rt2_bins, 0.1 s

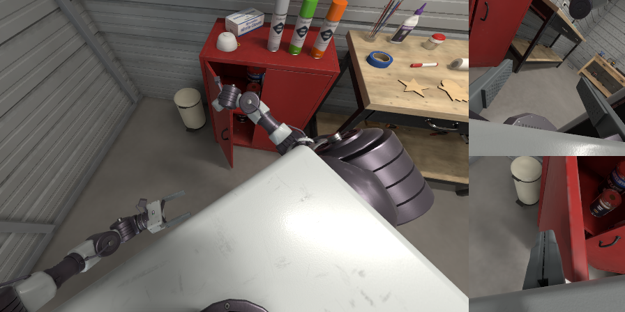R 646 -325 839, 68 -20 -70, 3 -95 30, 0. L 323 62 752, -15 -99 -7, -92 12 37, 104. Camera 108 -36 1407, 38 -26 -89, -57 -82 0

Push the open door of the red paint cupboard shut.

0 126 117 127 129 127 123 255 128 128 128 128 128 128 0
